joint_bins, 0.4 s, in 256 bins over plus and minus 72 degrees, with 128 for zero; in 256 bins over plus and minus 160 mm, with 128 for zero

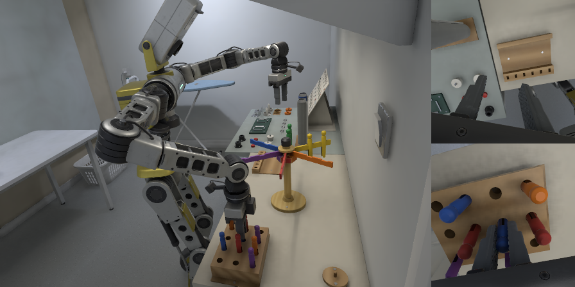R joints 70 95 -99 112 -100 62 -145, 288 -460 73, 0 0 -100, 29 96 0, 14. L joints 97 22 -87 76 95 -97 -168, 517 98 282, 1 0 -100, -66 -75 0, 45. Torso joints 464. Base. Camera 301 -1077 628, -7 91 -40, 99 2 -13

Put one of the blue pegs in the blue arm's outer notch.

135 136 142 136 136 148 126 0 128 128 128 128 128 128 128 103 128 128 128 128
